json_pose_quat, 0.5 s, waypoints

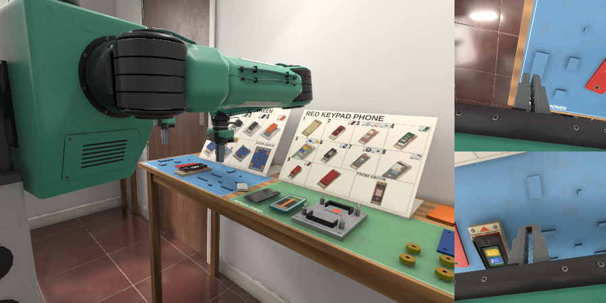R 610 18 61, 0 -1 -100, -18 -98 1, 7. L 623 359 88, 0 -1 -100, -14 -99 1, 3. Base. Camera -192 -579 305, 80 56 -21, 58 -82 3
{"right": {"position": [0.610, 0.018, 0.061], "rotation": [0.004, 0.996, -0.088, -0.001], "gripper": 0.007}, "left": {"position": [0.623, 0.359, 0.088], "rotation": [0.003, 0.997, -0.072, -0.002], "gripper": 0.003}, "base": [0.000, 0.000, 0.000]}

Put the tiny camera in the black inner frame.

{"right": {"position": [0.598, 0.103, 0.048], "rotation": [0.002, 0.996, -0.089, -0.001], "gripper": 0.005}, "left": {"position": [0.623, 0.358, 0.088], "gripper": 0.007}}
